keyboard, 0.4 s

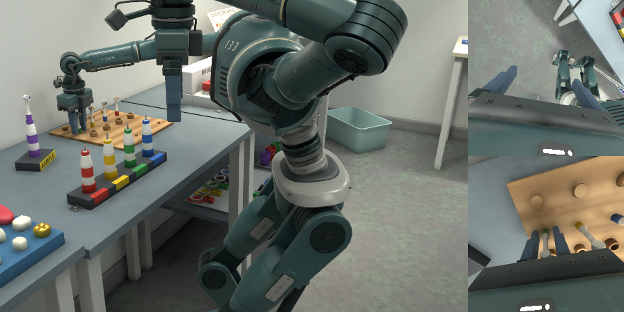R -484 555 1464, 1 100 0, 43 0 90, 28. L -92 243 767, 0 100 0, -8 0 100, 110. Base. Camera 1381, 1 40 92, 100 -1 0

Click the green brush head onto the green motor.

R> a1 f1 w1 x27
